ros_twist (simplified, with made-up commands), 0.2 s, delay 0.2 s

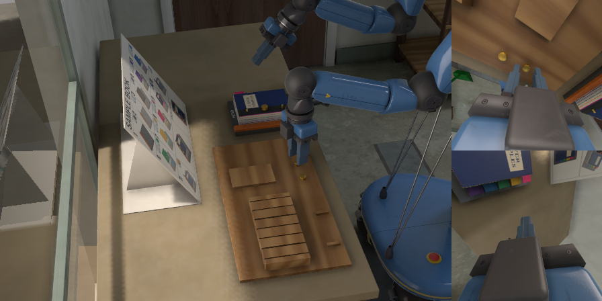R 603 -168 109, 64 6 -76, 77 0 64, 0. L 565 200 41, 0 0 -100, 33 -95 0, 30. Base. Camera 877 1413 1109, -8 -76 -64, -99 14 -5

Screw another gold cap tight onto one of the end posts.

right_twist: {linear: {x: 0.000, y: 0.000, z: 0.000}, angular: {x: 0.00, y: 0.00, z: 0.00}}
right_gripper: {position: 0.000}
left_twist: {linear: {x: 0.000, y: 0.000, z: 0.000}, angular: {x: 0.00, y: 0.00, z: 0.02}}
left_gripper: {position: 0.030}
cmd_vel: {linear: {x: 0.000, y: 0.000}, angular: {z: 0.00}}
